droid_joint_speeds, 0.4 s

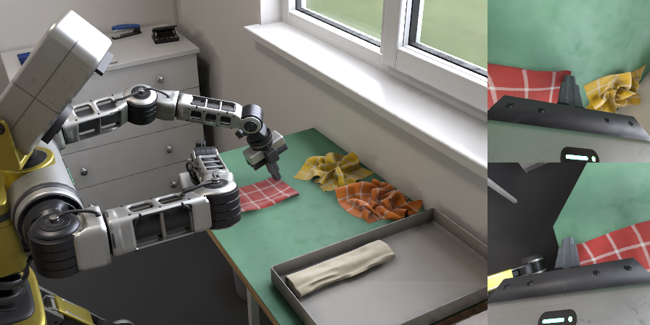R joints 87 3 -102 80 -86 45 -9, 440 165 17, 6 55 -83, 99 -10 0, 0. L joints 92 12 -112 42 97 -60 -56, 673 154 17, 34 1 -94, 94 4 34, 0. Torso joints 298. Base. Camera 20 -1078 875, 35 79 -50, 90 -44 -5

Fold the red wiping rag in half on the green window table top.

[0.00, 0.00, 0.00, 0.00, 0.00, 0.00, 0.00, 1.00, -0.01, -0.01, 0.01, -0.03, 0.00, 0.01, -0.02, 1.00, 0.000, 0.000, 0.000, 0.000]
